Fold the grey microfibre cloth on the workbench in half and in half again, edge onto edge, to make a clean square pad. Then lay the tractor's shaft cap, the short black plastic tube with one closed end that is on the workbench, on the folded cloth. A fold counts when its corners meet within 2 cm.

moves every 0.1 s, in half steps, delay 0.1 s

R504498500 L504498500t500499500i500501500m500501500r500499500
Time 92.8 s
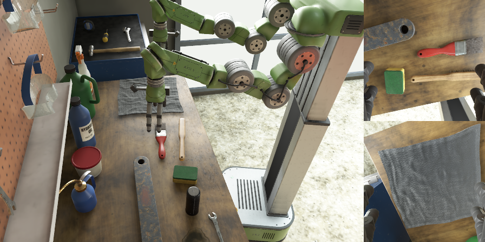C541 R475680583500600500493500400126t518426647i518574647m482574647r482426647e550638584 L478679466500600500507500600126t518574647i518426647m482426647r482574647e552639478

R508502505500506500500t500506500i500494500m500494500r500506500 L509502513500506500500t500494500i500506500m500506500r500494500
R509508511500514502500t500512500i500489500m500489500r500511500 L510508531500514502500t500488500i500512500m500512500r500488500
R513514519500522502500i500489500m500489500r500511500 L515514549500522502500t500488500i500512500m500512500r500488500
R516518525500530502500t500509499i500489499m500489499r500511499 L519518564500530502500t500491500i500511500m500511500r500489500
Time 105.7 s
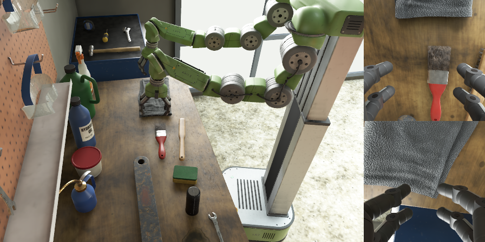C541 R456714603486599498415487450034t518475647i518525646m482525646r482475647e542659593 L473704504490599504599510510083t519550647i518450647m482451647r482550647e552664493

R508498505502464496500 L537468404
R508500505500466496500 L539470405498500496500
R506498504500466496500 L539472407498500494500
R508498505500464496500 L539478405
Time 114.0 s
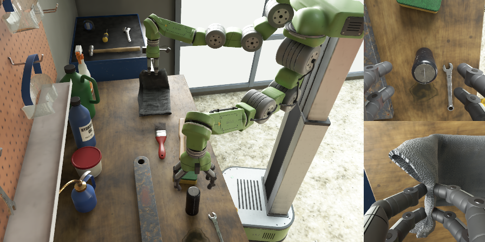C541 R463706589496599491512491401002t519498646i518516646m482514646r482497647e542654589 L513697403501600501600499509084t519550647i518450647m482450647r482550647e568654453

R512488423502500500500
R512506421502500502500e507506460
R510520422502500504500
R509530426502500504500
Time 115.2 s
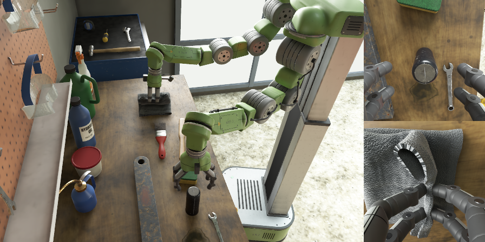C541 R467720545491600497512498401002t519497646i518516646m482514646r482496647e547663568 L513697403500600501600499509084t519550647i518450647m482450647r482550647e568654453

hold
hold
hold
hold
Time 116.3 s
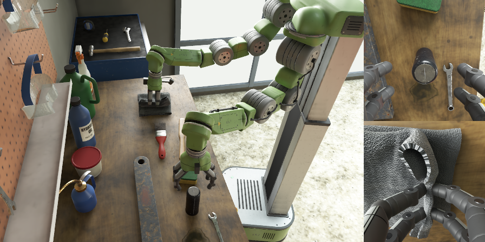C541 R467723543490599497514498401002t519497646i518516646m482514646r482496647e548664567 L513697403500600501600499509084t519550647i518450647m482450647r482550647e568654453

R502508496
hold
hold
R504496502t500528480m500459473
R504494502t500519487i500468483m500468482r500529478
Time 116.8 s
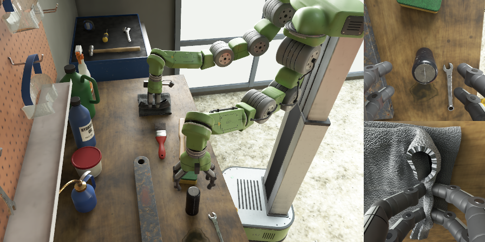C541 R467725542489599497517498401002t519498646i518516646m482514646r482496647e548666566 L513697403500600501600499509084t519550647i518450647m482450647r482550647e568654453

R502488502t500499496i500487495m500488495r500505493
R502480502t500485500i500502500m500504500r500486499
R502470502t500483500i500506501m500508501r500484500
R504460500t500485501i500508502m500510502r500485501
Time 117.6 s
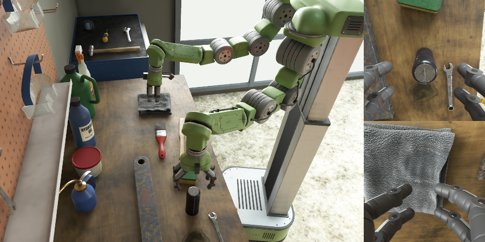C541 R467713542488599496517498401028t519477647i518521647m482521647r482478647e548661566 L513697403500600501600499509084t519550647i518450647m482450647r482550647e568654453

R504498502
hold
R502500500t500499500i500502500m500502500r500498500
R492512493504500496500r500498500
R483528487506500494500
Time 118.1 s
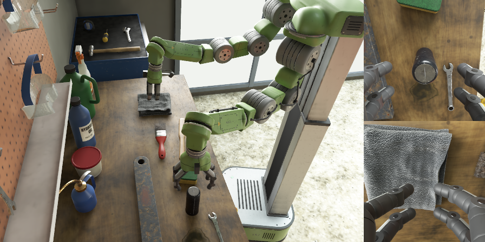C541 R467711542489599497517498401025t519479646i518520647m482520647r482480647e547660566 L513697403501600501600499509084t519550647i518450647m482450647r482550647e568654453

R479536482508502495500
R479540480508502495500
R483542487506502496500
R491542491
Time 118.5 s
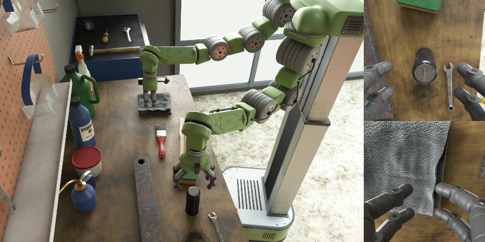C541 R462719538494600503516504401028t519478647i518522647m482522647r482478647e540654561 L513697403500600501600499509084t519550647i518450647m482450647r482550647e568654453

R500536498
R504526502500500502500
R506514502
hold
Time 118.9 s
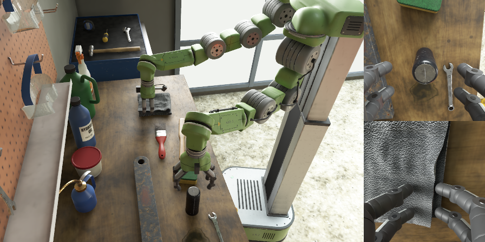C541 R460727537495600504515505401028t519478647i518522647m482522647r482478647e536651559 L513697403500600501600499509084t519550647i518450647m482450647r482550647e568654453

hold
hold
Rt500503500i500497500m500497500r500503500
Rt500505500i500494500m500495500r500505500
R504500502r500505500
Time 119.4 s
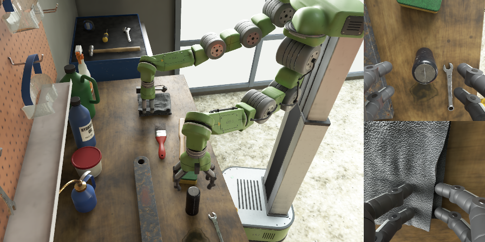C541 R461728537494600504515505401026t519479647i518521647m482521647r482479647e536652559 L513697403501600501600499509084t519550647i518450647m482450647r482550647e568654453

Rt500505500i500494500m500495500r500506500
R504498502t500505500i500494500m500495500r500506500
Rt500505500i500494500m500495500r500506500
Rt500506500i500494500m500495500r500506500
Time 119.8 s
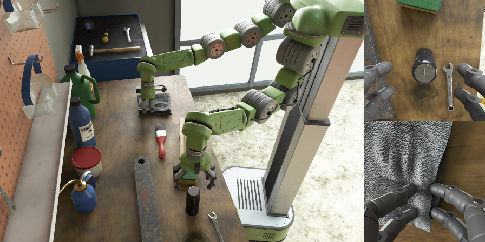C541 R460728536494600504515505401015t519484647i518515647m482516647r482484647e536651559 L513697403500600501600499509084t519550647i518450647m482450647r482550647e568654453

Rt500506500i500493500m500494500r500506500
Rt500506499i500493499r500507499
Rt500507499i500492499m500493499r500507499
Rt500507499i500492499m500492499r500508499
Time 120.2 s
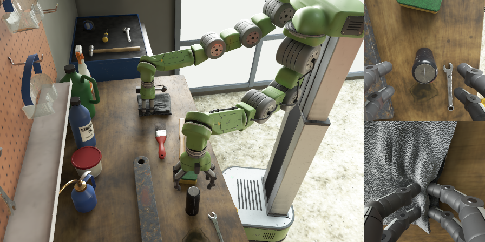C541 R460728536494600504515505401006t519489648i518510648m482512648r482489647e536651559 L513697403500600501600499509084t519550647i518450647m482450647r482550647e568654453

Rt500502499
Ri500497499m500492499r500508499
Rt500505498i500494498m500494498r500505498
Rt500517493i500478489m500479489r500521489
Rt500528485i500464476m500464476r500536476
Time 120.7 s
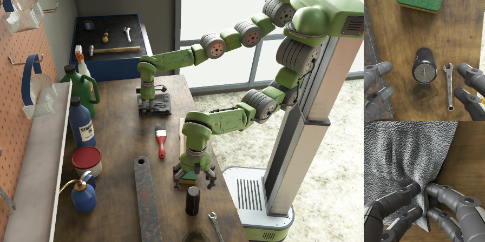C541 R460728536494600504515505401004t519489648i518509648m482510649r482490649e536651559 L513697403500600501600499509084t519550647i518450647m482450647r482550647e568654453

Rt500534478i500455465m500456465r500544465
Rm500457466r500544466
Rm500457467r500543467
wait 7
R510490503
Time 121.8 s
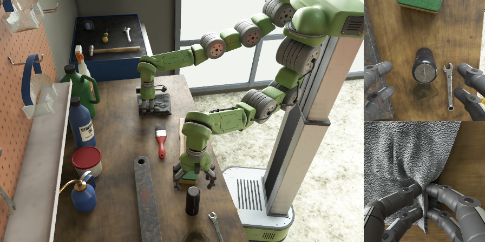C541 R460728536494600504515505401001t519491647i518508648m482509648r482492647e536651559 L513697403500600501600499509084t519550647i518450647m482450647r482550647e568654453

R516482503
R514486503
hold
R504496502
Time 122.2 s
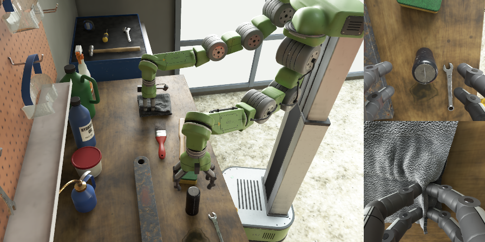C541 R462726537494600504515505401001t519491647i518508648m482509648r482492647e539654559 L513697403500600501600499509084t519550647i518450647m482450647r482550647e568654453

hold
Rt500532480i500456467m500458468r500543468
R504496502t500523486i500467477m500468478r500532478
R504492502t500504496i500491493m500491493r500509493
R504486502t500491500i500510499m500509499r500491499
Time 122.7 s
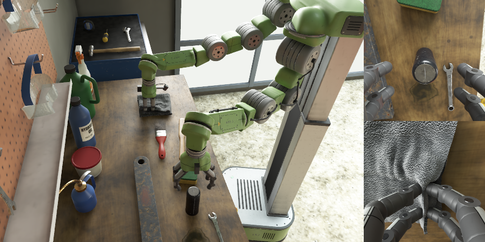C541 R462725536494600504515505401001t519491647i518508648m482509647r482492647e538654559 L513697403501600501600499509084t519550647i518450647m482450647r482550647e568654453

R504480502t500488500i500513499m500512500r500487500e496486500
R504470502t500488500i500514500m500513500r500486500
R506460502t500494500i500508500m500508500r500492500
R506450502t500499500i500502500m500502500r500498500
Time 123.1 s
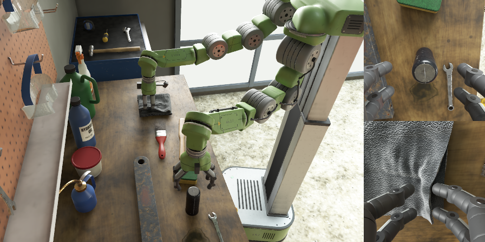C541 R462721536494600504515505401025t519479646i518520646m482520646r482480646e539652559 L513697403501600501600499509084t519550647i518450647m482450647r482550647e568654453

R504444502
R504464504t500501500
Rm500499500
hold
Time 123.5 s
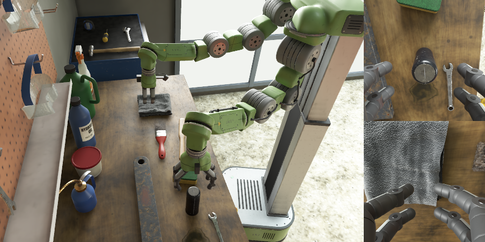C541 R462712537494600504515505401025t519479646i518520646m482521646r482479646e539650560 L513697403500600501600499509084t519550647i518450647m482450647r482550647e568654453

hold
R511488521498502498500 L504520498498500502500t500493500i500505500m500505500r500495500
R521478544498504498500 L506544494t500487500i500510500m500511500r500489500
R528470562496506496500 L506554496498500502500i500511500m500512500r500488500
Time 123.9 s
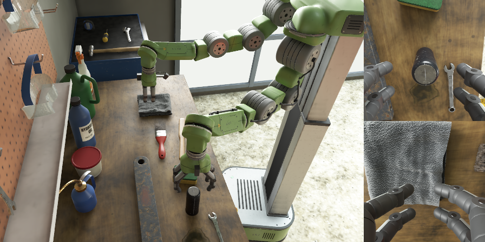C541 R463710539495600504514504401025t519479646i518520646m482520646r482480646e540650561 L513700402500600500600500509079t519547647i518452647m482452647r482548647e568655454

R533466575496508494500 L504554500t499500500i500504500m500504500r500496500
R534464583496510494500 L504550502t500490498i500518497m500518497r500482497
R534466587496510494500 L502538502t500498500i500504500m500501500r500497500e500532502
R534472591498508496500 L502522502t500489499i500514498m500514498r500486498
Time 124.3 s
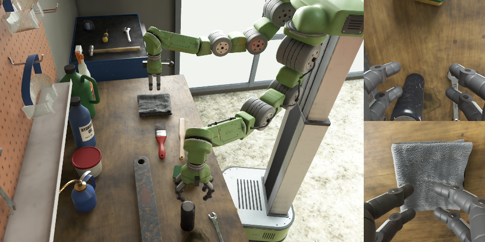C541 R470703555498600501508501400025t519479646i518520646m482520646r482480646e545654569 L514712401500600500600500509055t518537646i518465646m482466646r482534646e569663454

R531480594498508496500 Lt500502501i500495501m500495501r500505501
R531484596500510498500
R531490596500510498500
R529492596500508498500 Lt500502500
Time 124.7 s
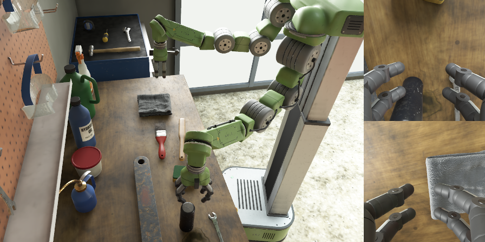C541 R476699575499600500501500400025t519479646i518520646m482520646r482480646e551655579 L514714401499600499600501509054t518536647i518465646m482465646r482535646e569666454

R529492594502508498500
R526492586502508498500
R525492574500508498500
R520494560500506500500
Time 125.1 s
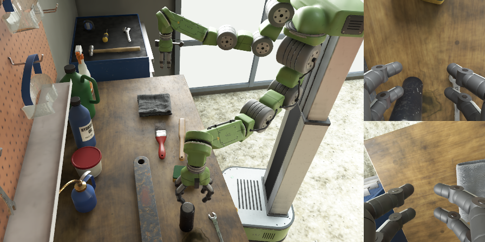C541 R481697595500600500495500400025t519479646i518520646m482520646r482480646e555655588 L514714402499600499600501509057t518537647i518463647m482463646r482536646e569666454

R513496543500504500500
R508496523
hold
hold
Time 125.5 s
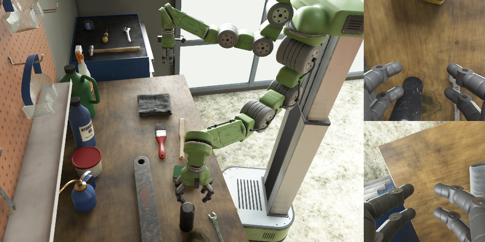C541 R483697602500600499493499400025t519479646i518520646m482520646r482480646e557655592 L514713402499600499600501509057t518537647i518463647m482463646r482537646e569666454

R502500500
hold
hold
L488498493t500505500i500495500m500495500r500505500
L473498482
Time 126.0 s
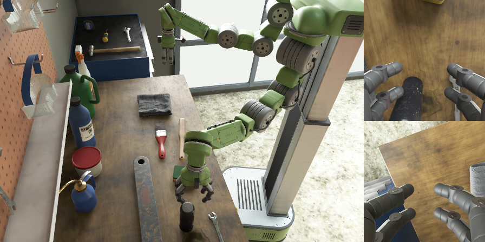C541 R483697602500600500493500400025t519479646i518520646m482520646r482480646e557655592 L514714401499600499600501509057t518537647i518463647m482463646r482537646e569666454

L472498470r500505500
L483498463
L495498460
R504498502 L503496458
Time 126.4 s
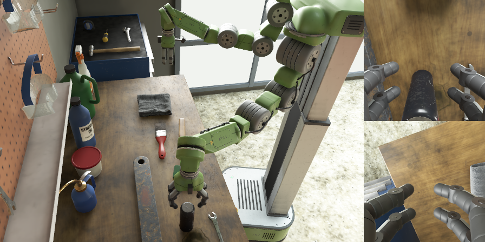C541 R483697602500600500493500400025t519479646i518520646m482520646r482480646e557655592 L508714395500600500600500509067t518541647i518459647m482459646r482541646e564663448

L507496462
L506496470
L505496484
hold
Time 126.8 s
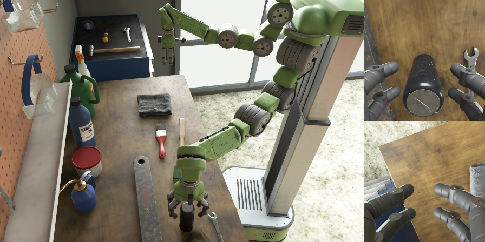C541 R483697602500600500493500400025t519479646i518520646m482520646r482480646e557655592 L509714387499600500600501509067t518541647i518459647m482459646r482542646e562660443

hold
hold
L502498502
Lt500497500i500503500m500503500r500497500
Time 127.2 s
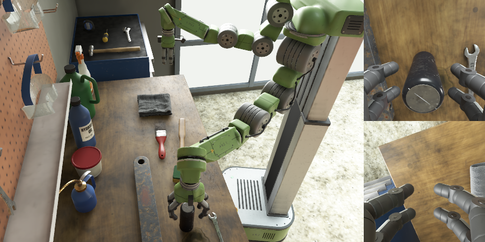C541 R483697602500600500493500400025t519479646i518520646m482520646r482480646e557655592 L509714386499600499600501509067t518541647i518459647m482459646r482542646e562660442

Lt500495500i500505500m500505500r500495500
Lt500495500
Lt500495500i500505500m500505500r500495500
Lt500495500i500505500m500505500r500495500
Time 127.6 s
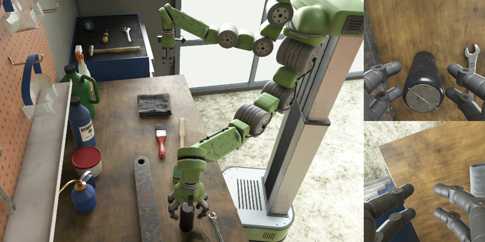C541 R483697602500600500493500400025t519479646i518520646m482520646r482480646e557655592 L509714386499600499600501509058t518537647i518463647m482463646r482538647e562660442

Lt500495500i500505500m500505500r500495500
Lt500495500i500505500m500505500r500495500
Lt500495500i500505500m500505500r500495500
Lt500495500i500505500m500505500r500495500
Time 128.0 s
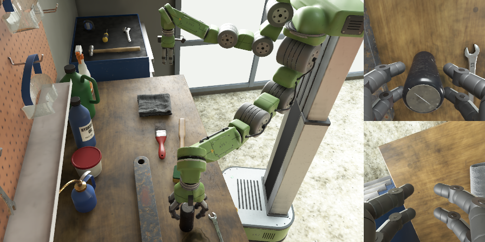C541 R483697602500600500493500400025t519479646i518520646m482520646r482480646e557655592 L509714386499600499600501509047t518531647i518468647m482468647r482532647e562660442

Lt500495500i500505500m500505500r500495500
Lt500495500i500505500m500505500r500495500
Lt500495500i500505500m500505500r500495500
Lt500495500i500505500m500505500r500495500
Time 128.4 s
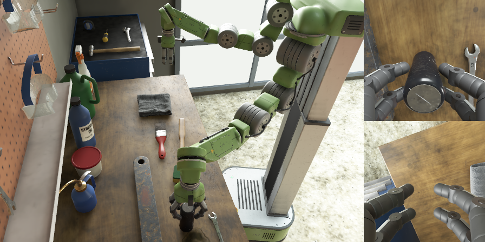C541 R483697602500600500493500400025t519479646i518520646m482520646r482480646e557655592 L509714386499600499600501509035t518525647i518474647m482473647r482527647e562660442

Lt500495500i500505500m500501500r500495500
Lt500495500i500505500m500499500r500499500
Lt500499499i500502499m500503499r500498499
Lt500493497i500512496m500514496r500488496
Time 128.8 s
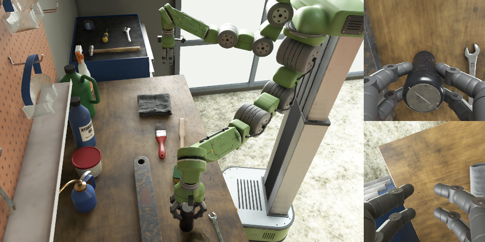C541 R483697602500600500493500400025t519479646i518520646m482520646r482480646e557655592 L509714386499600499600501509028t518521647i518477647m482473647r482524647e562660442

Lt500488495i500520492m500523492r500480493
Lt500487495i500519493m500521493
hold
Lt500487495r500480493
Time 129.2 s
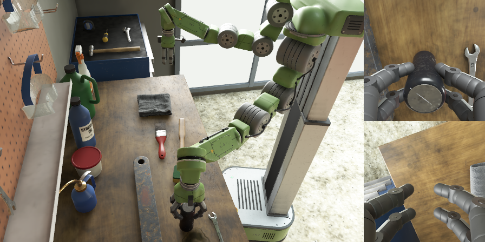C541 R483697602500600500493500400025t519479646i518520646m482520646r482480646e557655592 L509714386499600499600501509025t519520646i518479646m482477646r482523646e562660442

Li500518494r500479493
Lt500487495i500519493m500520493
Lt500486495r500479492
Li500520493m500521493r500478492
L502484504t499486495i500521492m500522492r500477492
L499460508r500477491
L497436520500504500500t499486495i500522492m500523492r500476491
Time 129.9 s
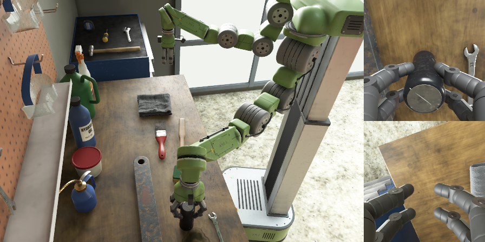C541 R483697602500600500493500400025t519479646i518520646m482520646r482480646e557655592 L509712386499600499600501509024t519519646i518479646m482477646r482523646e562660443

L493420536500508500500t499484494i500523491m500525491r500475490
L488428559500512500500i500524490m500526490r500474489
L482456589500518500500
L478480607500524498500
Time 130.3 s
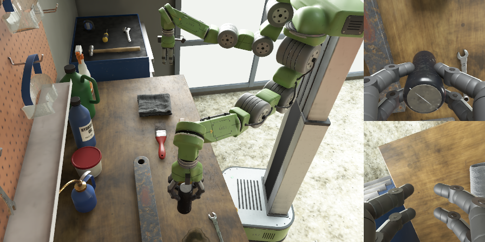C541 R483697602500600500493500400025t519479646i518520646m482520646r482480646e557655592 L506697396499600499600501502024t519519646i518479646m482477646r482523646e562653447

L476492613502524498500
L474498612502524500500e500512552
L474500612502526500500
L476500613502526498500
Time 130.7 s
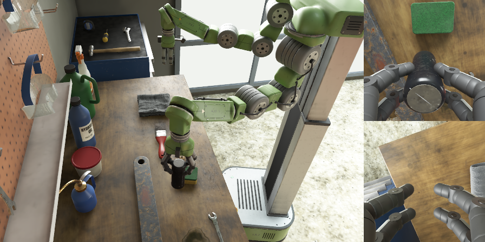C541 R483697602500600500493500400025t519479646i518520646m482520646r482480646e557655592 L500696420499600499599501483024t519519646i518479646m482477646r482523646e563654459

L476498613502526500500
L476500613502526500500
L476498615502524500500
L476498613502524500500
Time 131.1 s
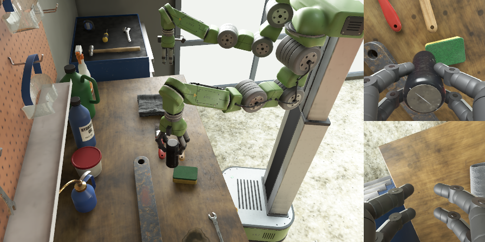C541 R483697602500600500493500400025t519479646i518520646m482520646r482480646e557655592 L494696444499600499594501465024t519519646i518479646m482477646r482523646e564655470

Re500480498 L474498612500526500500e483506539
L476500611500526500500
L476500611502524500500
L476500611502524500500
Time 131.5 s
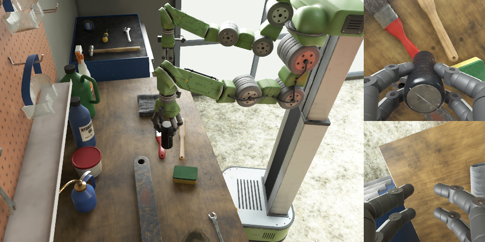C541 R483697602501600500493500400025t519479646i518520646m482520646r482480646e558652592 L488696468499600499585500448024t519519646i518479646m482477646r482523646e562656479

L474498610502524500500
L476498609502524500500
L476498609502526500500
L476498609502526500500
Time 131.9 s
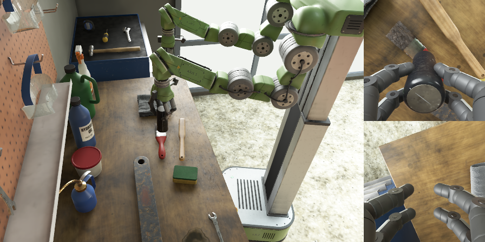C541 R483697602500600500493500400025t519479646i518520646m482520646r482480646e558652592 L482696493500600500574500433024t519519646i518479646m482477646r482523646e557654487

Re496498500 L476498609502524502500e465498546
Re496496500 L476498609502524502500e462498549
L476496609502524502500
L476496609502524502500
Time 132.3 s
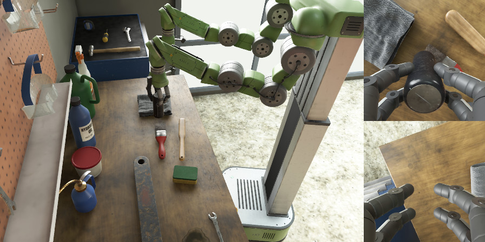C541 R483697602500600500493500400025t519479646i518520646m482520646r482480646e558652592 L475696517500600500560500420024t519519646i518479646m482477646r482523646e550653498

L476502609502524502500
L479508601500522502500
L482516587500518502500
L487522567502514502500
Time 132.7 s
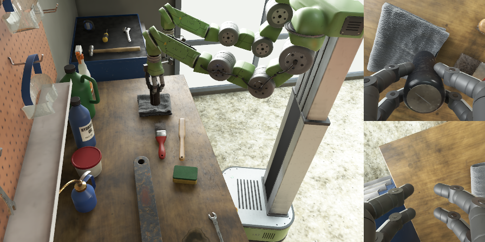C541 R483697602500600500493500400025t519479646i518520646m482520646r482480646e558652592 L470698540500600500545500411024t519519646i518479646m482477646r482523646e542648510

L491522547502510502500
L494516526
hold
hold
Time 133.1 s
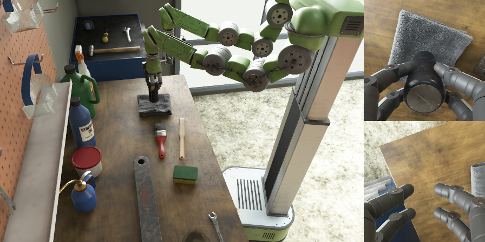C541 R483697602500600500493500400025t519479646i518520646m482520646r482480646e558652592 L468702550499600500540500408024t519519646i518479646m482477646r482523646e538647517

L504498496502500500500
hold
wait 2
L502498496
L502498494
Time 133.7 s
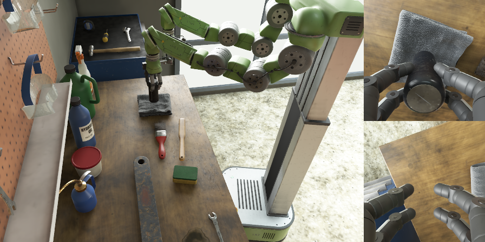C541 R483697602500600500493500400025t519479646i518520646m482520646r482480646e558652592 L468702550499600501540501408024t519519646i518479646m482477646r482523646e538647516

hold
hold
L504496496
hold
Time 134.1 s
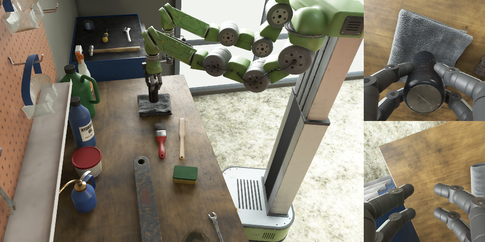C541 R483697602500600500493500400025t519479646i518520646m482520646r482480646e558652592 L468702549499600501540501408024t519519646i518479646m482477646r482523646e538647516

L502500498
L502512498i501524490m501526490r501474489
L504524498i501524490m501526490r501474489
L504528498i501524490m501526490r501474489
